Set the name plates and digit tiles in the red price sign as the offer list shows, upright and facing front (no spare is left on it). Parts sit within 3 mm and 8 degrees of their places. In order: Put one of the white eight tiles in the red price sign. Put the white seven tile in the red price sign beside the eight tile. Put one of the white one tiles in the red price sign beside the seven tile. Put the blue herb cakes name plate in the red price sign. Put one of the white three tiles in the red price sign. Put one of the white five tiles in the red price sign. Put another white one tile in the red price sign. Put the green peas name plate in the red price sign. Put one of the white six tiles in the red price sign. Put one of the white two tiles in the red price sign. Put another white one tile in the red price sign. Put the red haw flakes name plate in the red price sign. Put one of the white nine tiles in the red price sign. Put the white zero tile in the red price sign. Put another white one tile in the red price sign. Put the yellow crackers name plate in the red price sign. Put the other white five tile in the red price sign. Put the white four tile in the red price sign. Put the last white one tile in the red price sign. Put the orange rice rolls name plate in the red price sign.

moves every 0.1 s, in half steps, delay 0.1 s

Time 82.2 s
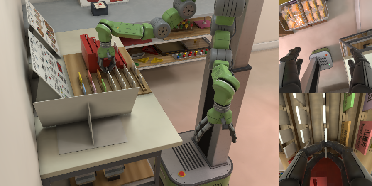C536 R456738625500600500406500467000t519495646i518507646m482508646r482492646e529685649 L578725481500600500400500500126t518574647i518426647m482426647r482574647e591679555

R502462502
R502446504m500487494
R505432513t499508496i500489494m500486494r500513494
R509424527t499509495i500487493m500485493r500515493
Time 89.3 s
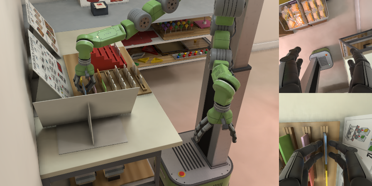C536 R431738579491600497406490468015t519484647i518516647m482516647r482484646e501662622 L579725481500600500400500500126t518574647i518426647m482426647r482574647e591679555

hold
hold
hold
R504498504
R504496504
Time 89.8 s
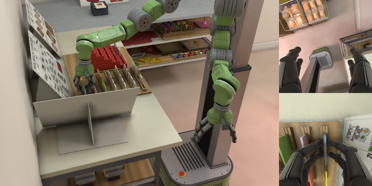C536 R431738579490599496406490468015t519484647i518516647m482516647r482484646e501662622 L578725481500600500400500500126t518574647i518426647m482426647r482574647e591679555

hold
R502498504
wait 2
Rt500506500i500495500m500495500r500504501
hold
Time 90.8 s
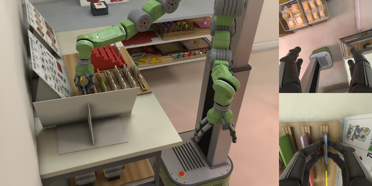C536 R431738579490599496406490468004t519491647i518511647m482511647r482488647e501662622 L578725481500600500400500500126t518574647i518426647m482426647r482574647e591679555

Rt500502499i500498499m500498499
Rt500507496i500492496m500492496r500507496
Rt500512494i500487493m500487493r500513493
Rt500514493i500482491m500483491r500517491
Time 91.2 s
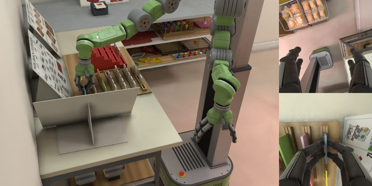C536 R431738579490599496406490468002t519491647i518509647m482509647r482491647e501662622 L579725481500600500400500500126t518574647i518426647m482426647r482574647e591679555

R502492502i500483492
R502484502m500484493
R502468504t500513495
R502452504500500502500
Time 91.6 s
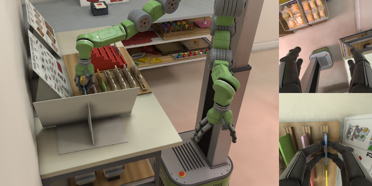C536 R431737579491599496406490468000t519493646i518508647m482508646r482492646e501662622 L578725480500600500400500500126t518574647i518426647m482426647r482574647e591679555

R507442513
R517442530
R529446553500500498500
R543454577
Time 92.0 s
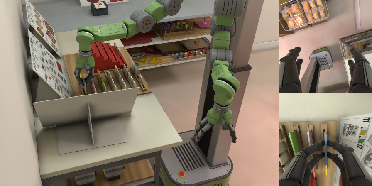C536 R432727581489599496406489468000t519493647i518509647m482508646r482492646e504665625 L578725480500600500400500500126t518574647i518426647m482426647r482574647e591679555

R551460592
R554462598502500496500
R554464600
R554464600
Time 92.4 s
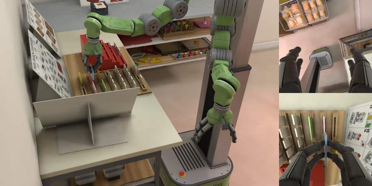C536 R441718598490599496406489468000t519493647i518509647m482508646r482492646e514674636 L579725481500600500400500500126t518574647i518426647m482426647r482574647e591679555

R554468600
R554468600502500496500
R554482600
R554498598
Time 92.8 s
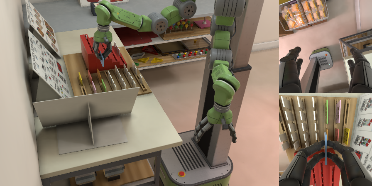C536 R453711618490599496406489467000t519493647i518509647m482508646r482492646e526676647 L578725481500600500400500500126t518574647i518426647m482426647r482574647e591679555

R554520598505500494500
R554534598e567504537 Le500502500
R553546596e567512533
R553550594e567520529 Le500496502
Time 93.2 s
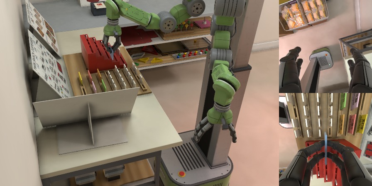C536 R464713638492600497406491467000t519493647i518509647m482508646r482492646e539678656 L578725481500600500400500500126t518574647i518426647m482426647r482574647e591679555

R549554587e556526520
R543554575e551520513
R531550555502500498500
R519534532
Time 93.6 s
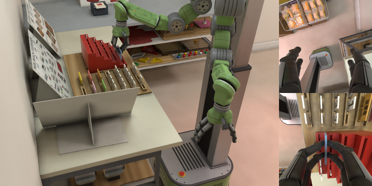C536 R473724655492600497406492467000t519493647i518509647m482508646r482492646e552683660 L579725481500600500400500500126t518574647i518426647m482426647r482574647e591679555

R509520515
hold
hold
hold
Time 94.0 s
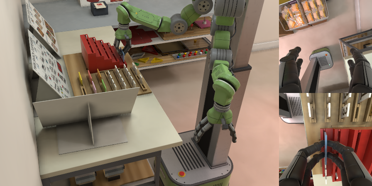C536 R476729659493600498406493467000t519493647i518509647m482508646r482492646e555685661 L578725481500600500400500500126t518574647i518426647m482426647r482574647e591679555

hold
hold
hold
R502500500
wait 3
R502506502496500498500
R502514502494500495500
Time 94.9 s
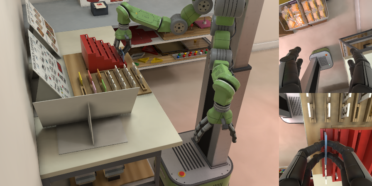C536 R476729659493600498406493467000t519493647i518509647m482508646r482492646e555685661 L578725481500600500400500500126t518574647i518426647m482426647r482574647e591679555

R502522502
R502526500
R502524500
R502518500t500513493i500482491m500485493r500515493
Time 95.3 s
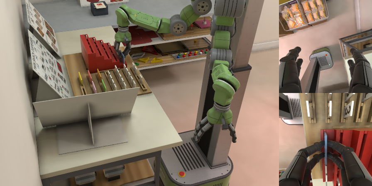C536 R476734659495600496406494467000t519493647i518509647m482508646r482492646e554686661 L578725481500600500400500500126t518574647i518426647m482426647r482574647e591679555

hold
R502502502
hold
hold
Rt500506497i500491496m500492497r500508497
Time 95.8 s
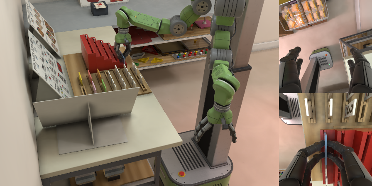C536 R476735659495600496406494467000t519493647i518509647m482508646r482492646e555687661 L578725481500600500400500500126t518574647i518426647m482426647r482574647e591679555

Rt500500501i500499500m500499500r500501500
Rt500499500i500501500m500501500r500499500
Rt500499500i500502500m500502500r500499500
Rt500498499i500502499m500502499r500498499
Rt500498499i500502499m500503499r500497499
Rt500493500i500506500m500507500r500493500
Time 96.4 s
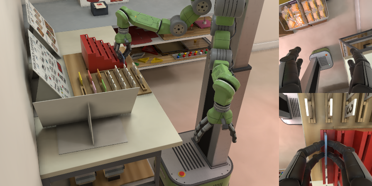C536 R476735659495600496406494467004t519491647i518511647m482510647r482490647e555687661 L578725481500600500400500500126t518574647i518426647m482426647r482574647e591679555

Ri500505500m500505500r500494500
Rt500495500m500503501r500496501
Ri500501500
R502496500
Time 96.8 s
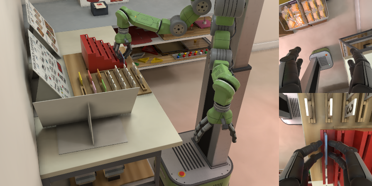C536 R476735659495600496406494467016t519484647i518516646m482516646r482484646e555687661 L578725481500600500400500500126t518574647i518426647m482426647r482574647e591679555

R502488500
R500476498
R501466494
R496460479
